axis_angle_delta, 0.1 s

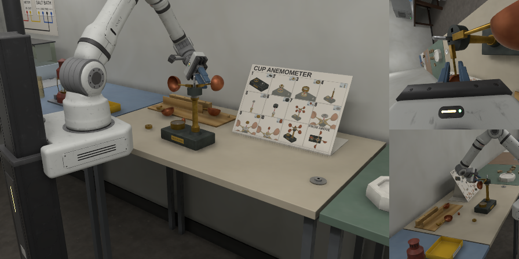R 533 -30 232, -17 -83 -53, -8 55 -83, 20. Base. Camera -444 -1187 594, 58 74 -34, 78 -63 -2

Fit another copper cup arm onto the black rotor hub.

position: 0.4 1.9 0.9; rotation: 0.31 -0.87 -0.39 1.2
base: 0.0 0.0 0.0
